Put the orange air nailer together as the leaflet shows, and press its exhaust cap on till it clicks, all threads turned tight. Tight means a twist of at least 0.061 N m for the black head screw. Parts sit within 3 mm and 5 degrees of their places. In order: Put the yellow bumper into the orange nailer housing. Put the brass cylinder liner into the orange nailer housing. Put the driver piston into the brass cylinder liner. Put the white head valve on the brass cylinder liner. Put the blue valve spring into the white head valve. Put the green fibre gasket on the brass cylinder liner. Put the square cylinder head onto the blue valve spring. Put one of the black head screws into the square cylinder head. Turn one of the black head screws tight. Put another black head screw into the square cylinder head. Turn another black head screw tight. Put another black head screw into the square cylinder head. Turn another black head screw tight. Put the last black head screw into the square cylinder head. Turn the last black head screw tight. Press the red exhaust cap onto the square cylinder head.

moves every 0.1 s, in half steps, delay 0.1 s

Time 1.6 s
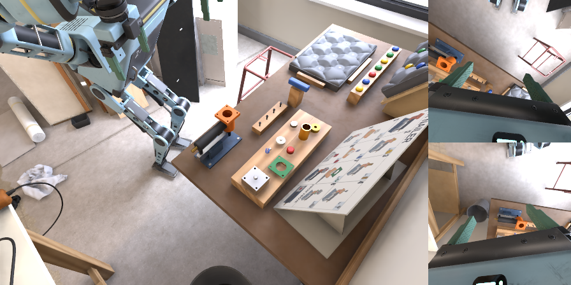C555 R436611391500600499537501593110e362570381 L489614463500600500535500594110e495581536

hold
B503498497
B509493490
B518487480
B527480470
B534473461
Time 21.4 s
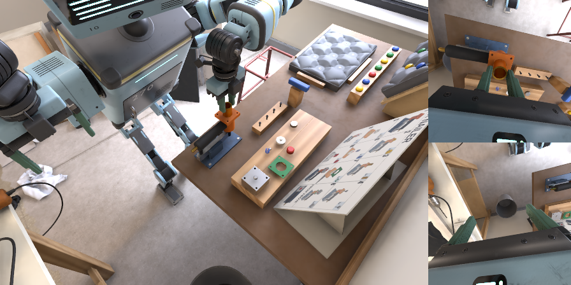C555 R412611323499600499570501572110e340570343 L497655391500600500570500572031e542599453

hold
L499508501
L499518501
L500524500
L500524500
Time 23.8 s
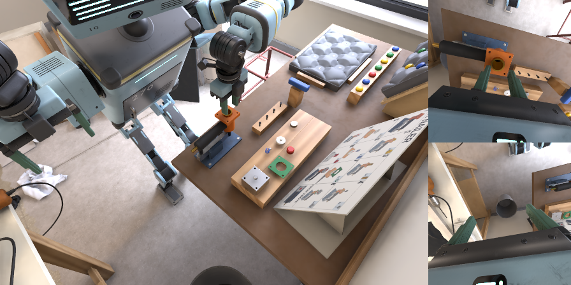C555 R412611323499600499570501572110e340570343 L501656391500600500569500573038e543600454

L593510507e518518547
L596530507
L595542506
L593548507
L592548506499500499500
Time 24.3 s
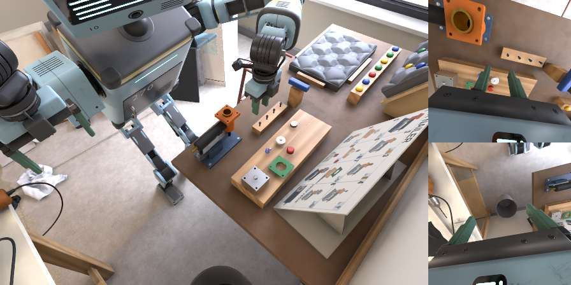C555 R412611323499600499570501572110e340570343 L526662393499600500569500573038e548606465

L592548506
L589548506
L583546506e505524511
L572544506e503516506
L547540502
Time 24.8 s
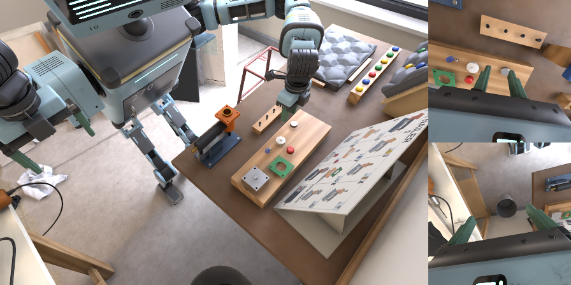C555 R412611323499600499570501572110e340570343 L550674395499600500569500573038e550615471

L521534502
L506516500
hold
L500500500
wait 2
L501510499
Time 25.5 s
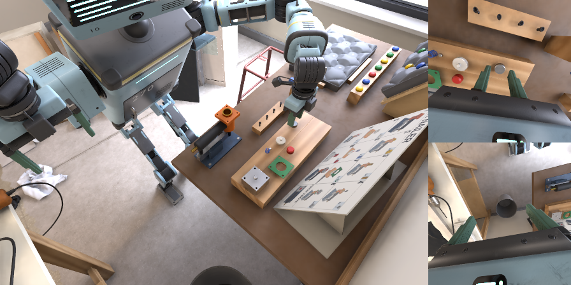C555 R412611323499600499570501572110e340571343 L554680395500600500569500573038e551618471

L501518499
L501522499
L500520500
hold
L500504500
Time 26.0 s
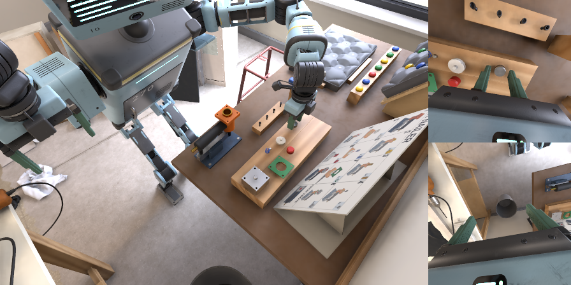C555 R412611323499600499570501572110e340571343 L555684395500600500569500573038e551620471

hold
hold
L500500500500500500477
hold
hold
hold
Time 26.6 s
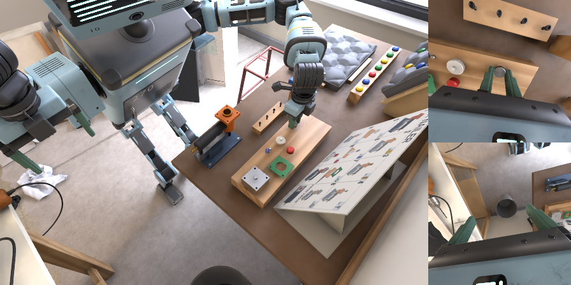C555 R412611323499600499570501572110e340571343 L555685395500600500569500573024e551620470

hold
hold
L500484500
L500468500
L500460500
L500462500
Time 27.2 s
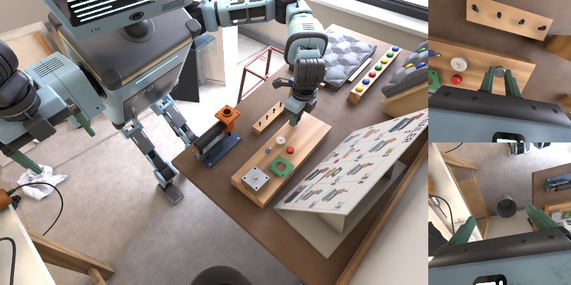C555 R412611323499600499570501572110e340571343 L555681395500600500569500573023e551619471

L500462500
L499462499e497480500
L492458500e496474499
L479454498
L451456498
